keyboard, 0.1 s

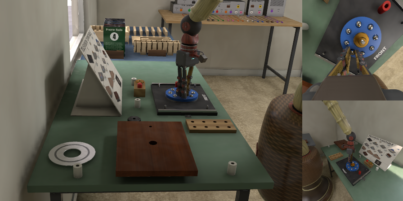R 161 519 1355, -1 100 1, 75 0 66, 16. Base. Camera 577, 2 38 92, 100 -4 0

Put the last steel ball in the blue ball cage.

> f1 z10
